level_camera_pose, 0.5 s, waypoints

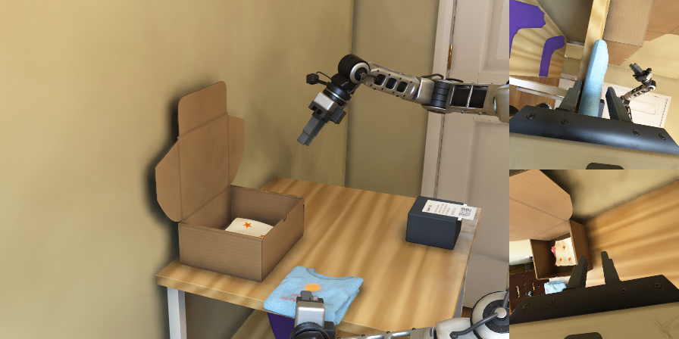R 125 447 1462, -55 83 -8, 39 34 86, 26. L 93 639 993, 3 16 99, 7 -99 16, 46. Base. Camera 652, 0 34 94, 100 0 0
R531612615445583492539534586026 L523660498503516599507401516046 B500500500

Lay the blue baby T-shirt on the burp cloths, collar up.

L523659499503516599507401516029
